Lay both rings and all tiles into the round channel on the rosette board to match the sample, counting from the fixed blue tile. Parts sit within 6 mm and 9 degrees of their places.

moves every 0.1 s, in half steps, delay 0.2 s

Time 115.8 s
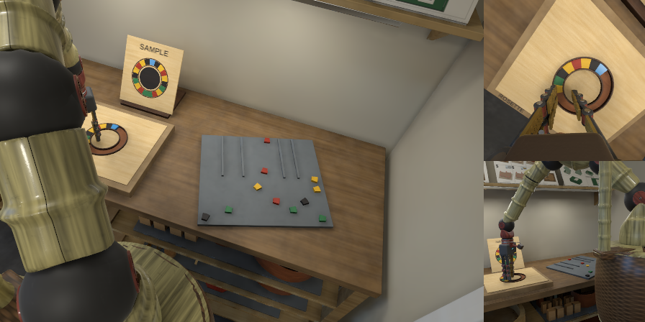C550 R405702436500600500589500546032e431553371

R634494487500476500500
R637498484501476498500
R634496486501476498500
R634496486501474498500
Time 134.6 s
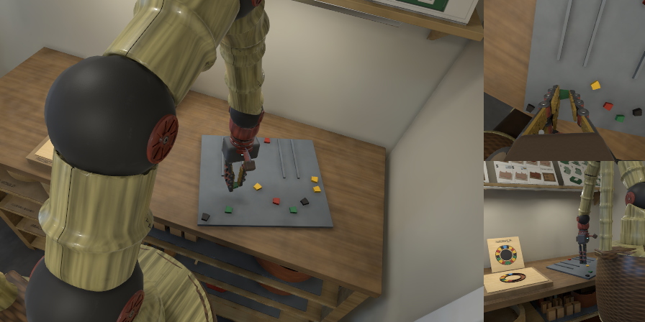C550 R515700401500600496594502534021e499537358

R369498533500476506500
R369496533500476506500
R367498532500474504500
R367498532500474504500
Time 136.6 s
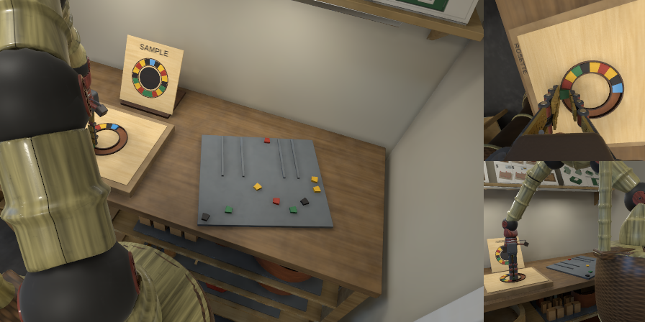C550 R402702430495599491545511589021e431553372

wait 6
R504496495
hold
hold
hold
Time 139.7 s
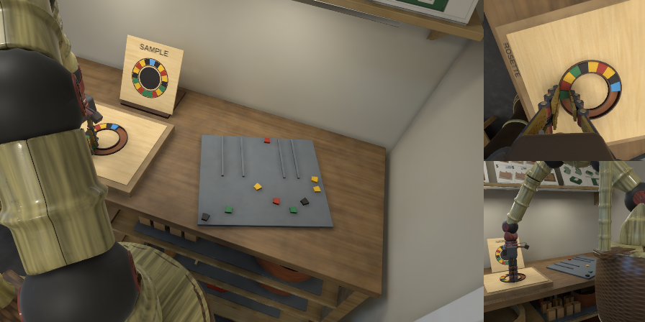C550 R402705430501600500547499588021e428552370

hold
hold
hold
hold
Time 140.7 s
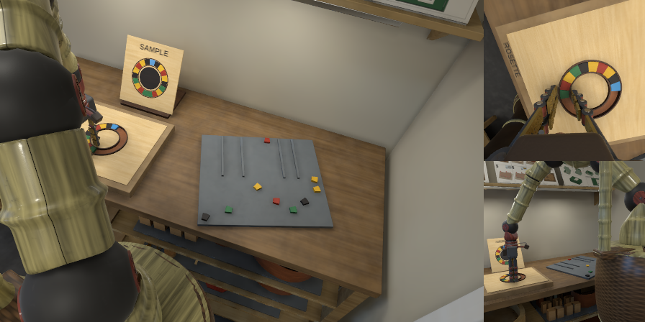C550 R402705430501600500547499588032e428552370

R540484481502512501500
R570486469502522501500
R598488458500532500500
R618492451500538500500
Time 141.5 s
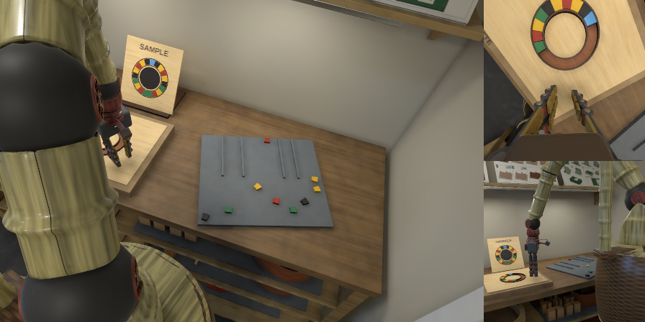C550 R433702417500600501574499567032e444541366

R629498445498542499500
R629498445499542497500
R629498445499542497500
R629496443501542498500
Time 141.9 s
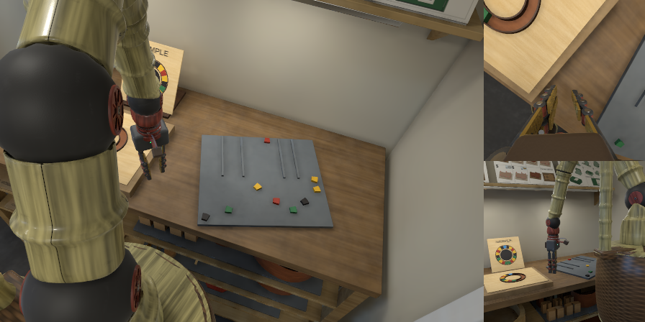C550 R460702406499600500591500541032e461537363

R631496446501540498500
R629502445498540499500
R625506448498540499500
R613510452499536497500
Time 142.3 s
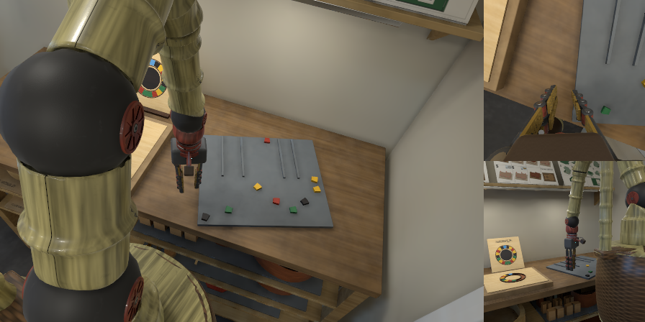C550 R487702395499600501599501512032e479534359

R598514458499532497500
R575516467499524497500
R554516478499516497500
R529512486499510497500
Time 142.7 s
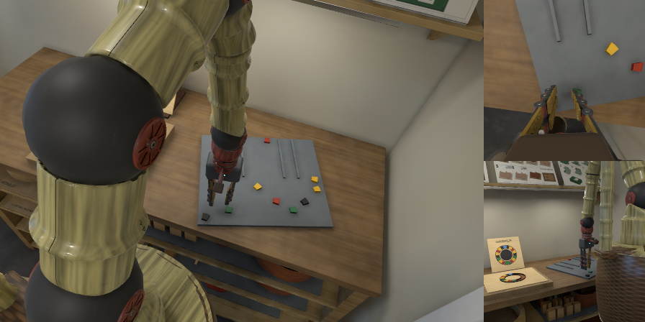C550 R511705385499600500599501485032e498536354

R514508492
hold
hold
R501498498
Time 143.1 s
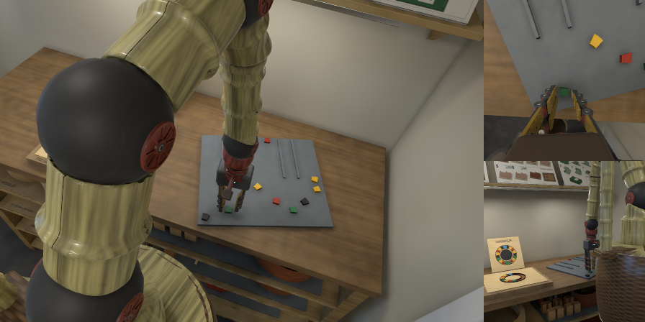C550 R515708384500600500598500481032e501538354

hold
hold
hold
R501502498
R499508497502502501500
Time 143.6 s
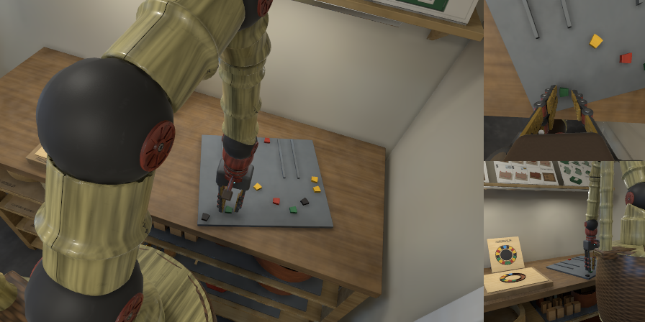C550 R515708384500600500598500481032e501539355

R499512497
R501510498
R501506498
R500500496
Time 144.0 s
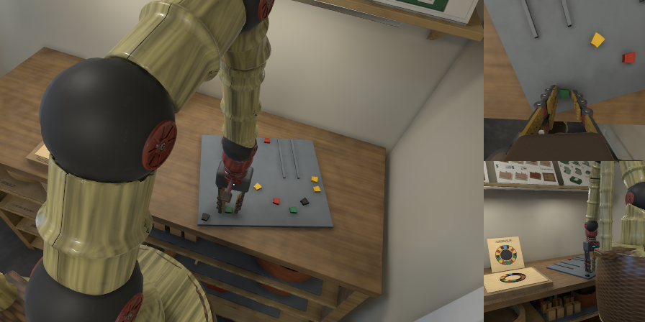C550 R515710384500600500598500480032e502540355

hold
Re503500514
hold
R501498498
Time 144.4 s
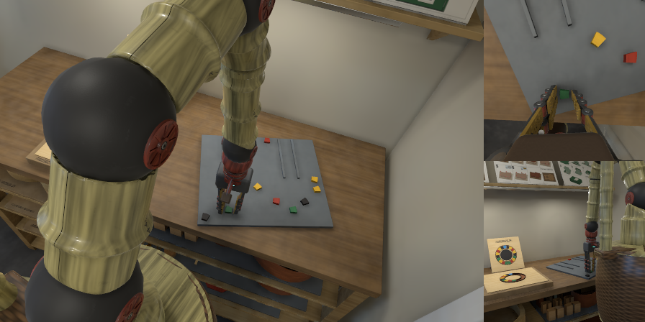C550 R515711384500600501598500480032e502541356

R501498498500500500486
hold
hold
hold
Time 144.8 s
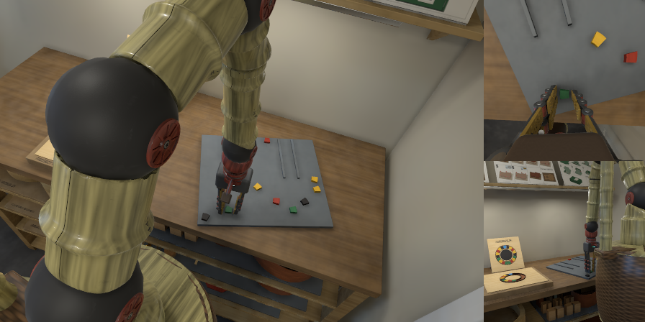C550 R515711384500600500598500480032e502541356

hold
hold
hold
hold
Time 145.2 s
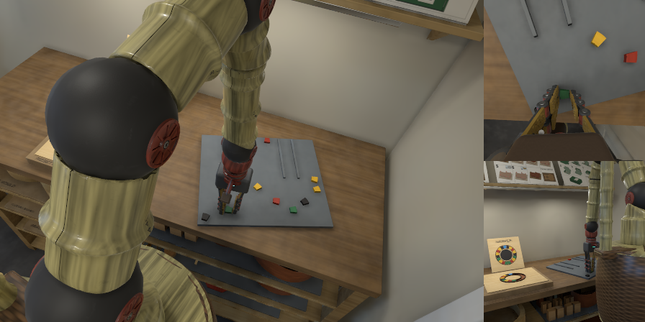C550 R515711384500600500598500480021e502541356

hold
R501496498500500500496
hold
hold
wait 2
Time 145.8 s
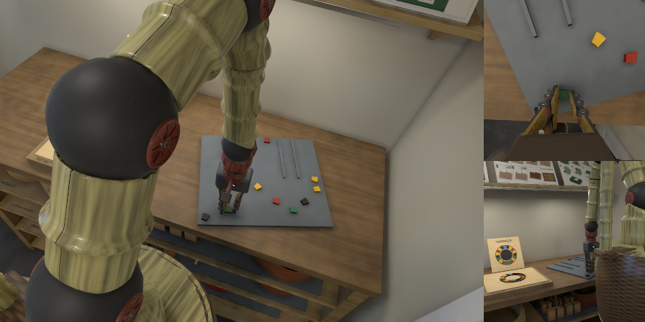C550 R515711384500600500598500480021e502541357

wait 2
R500486496
R496474499500498500500
R483462504500492500500
R463456512498484499500
R436458527498472499500
R408468537497460501500
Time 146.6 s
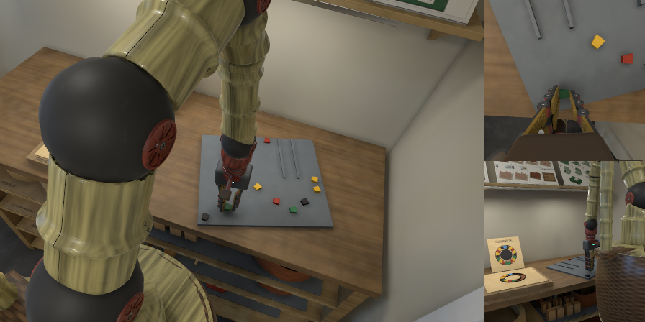C550 R513707384500600500598500482021e500537355

R388484545497452503500
R379494547497448503500
R378498549496446505500
R378496549498446506500
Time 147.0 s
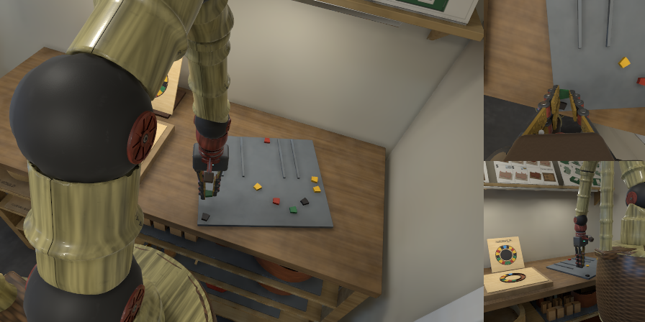C550 R493700393501600498599499514021e481533358

R379496547498446506500
R377498547498446506500
R376498548497446507500
R376498548497446507500
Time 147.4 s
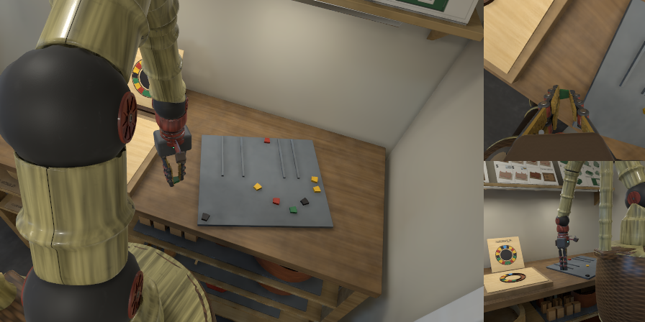C550 R467700404501600495586502551021e464536363

R378498549499448508500
R377496551499448508500
R380498550497446507500
R383500547499448508500
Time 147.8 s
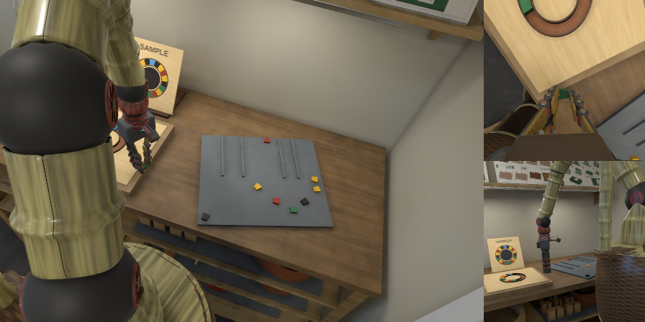C550 R441700414500600492560506580021e449541367

R394502540499454508500
R409500535500460506500
R430502526500468506500
R452502520500478504500
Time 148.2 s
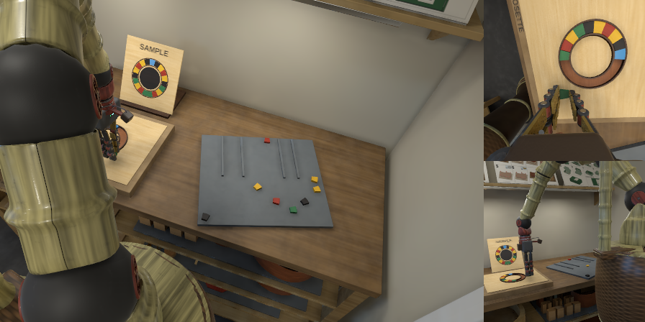C550 R417701424499599490528510596021e437548370

R475502510501488503500
R488498504501494503500
R496498499
hold
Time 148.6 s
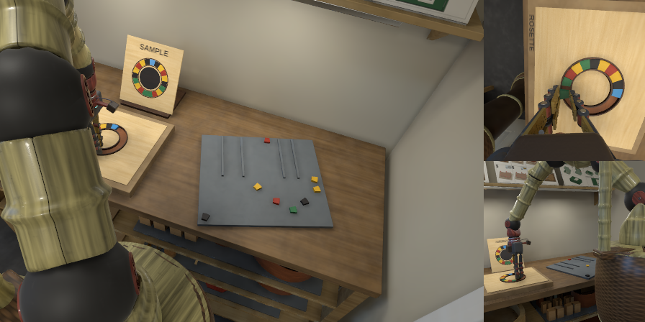C550 R408702428499599489514511599021e433552372

hold
hold
hold
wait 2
R501500498
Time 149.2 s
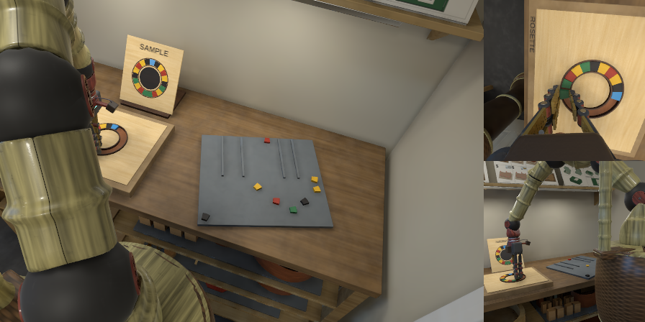C550 R407702428498599490513511599021e433552372

R501504498
R501506496
R501504498
R500502500
R501500503
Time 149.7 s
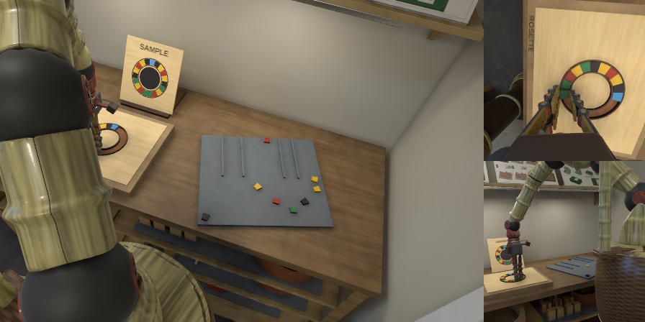C550 R407704428498599489513511599021e433553372

R500498500507502498500
R499498497511506498500
R498498495514506497500
R498500493512504496500
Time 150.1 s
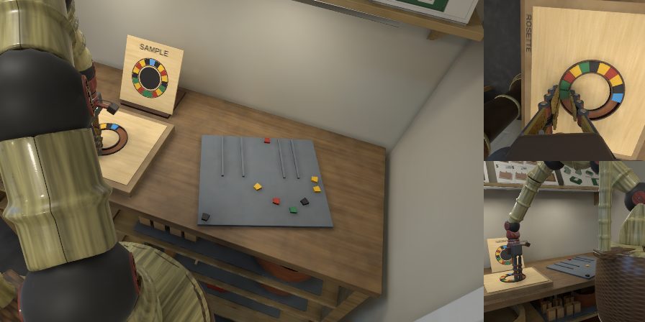C550 R407705429499600491514509599021e432553372

R500500496507502498500
hold
hold
R501496496
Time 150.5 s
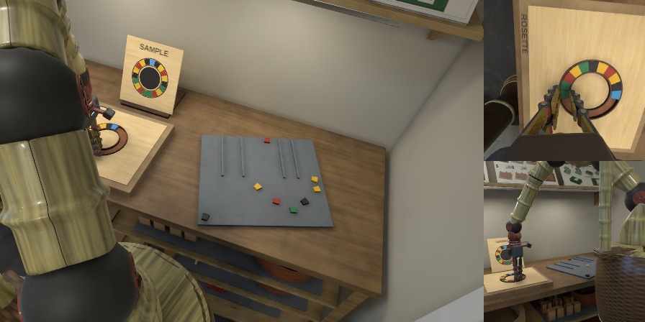C550 R407705428500600500517500599021e431551370

R501496496502500501511
hold
hold
hold
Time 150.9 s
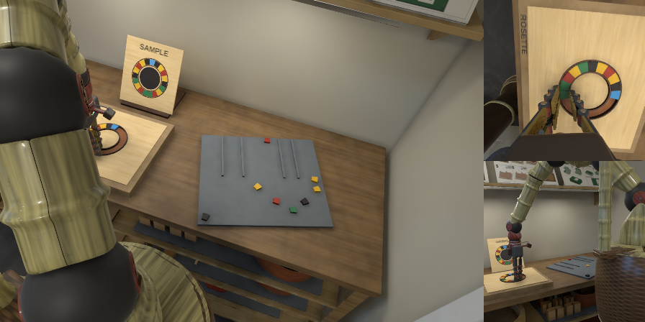C550 R407705428500600500517500599021e431551370

hold
hold
hold
hold
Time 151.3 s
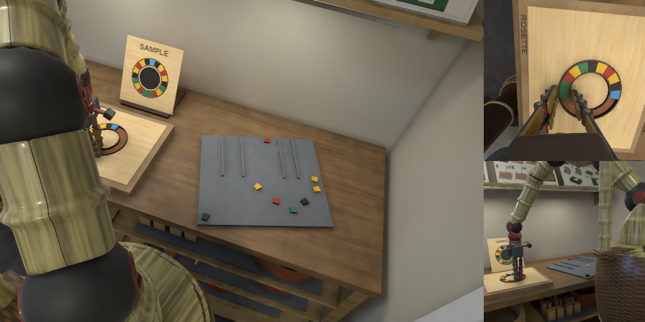C550 R407705428500600500517500599032e431551370

R501492496
R504490495
R518486488
R535484475
R565484461500502500500
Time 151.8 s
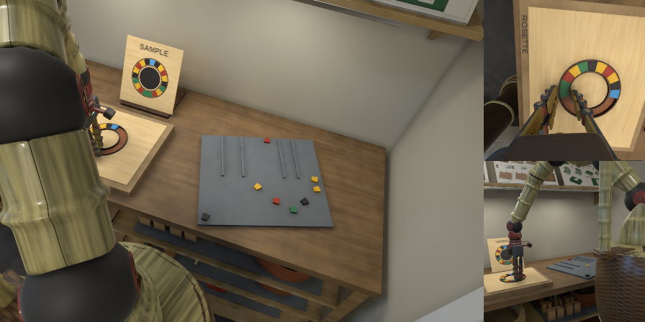C550 R408704427500600500517500599032e432549369

R589486447
R608492437500504500500
R615496431
R617498430499504497500
